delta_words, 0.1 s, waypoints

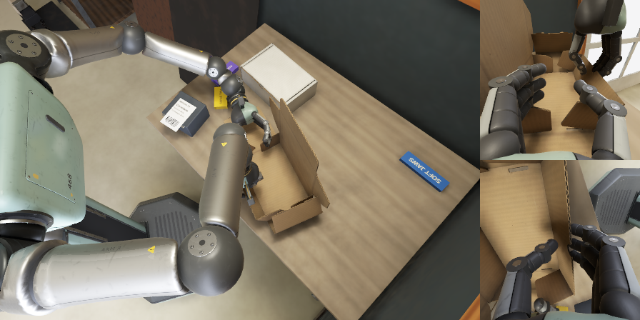R -78 895 303, 2 100 0, -94 2 -34, 14, tips 0 -12 145, 23 22 147, 0 20 146, -23 21 147. L -44 867 432, 33 7 -94, -94 9 -33, 41, tips 0 30 145, 23 -28 147, 0 -29 147, -23 -32 147. Base. Camera 967, -10 91 40, 99 11 0

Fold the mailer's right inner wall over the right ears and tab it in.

R right 1 tipleft 1 close 5t500505500i500500500m500500501r500498500 L left 2 down 9 away 1 tipaway 2 tipright 4 close 1t500500500i500501500m500500500r500499501 B500500501
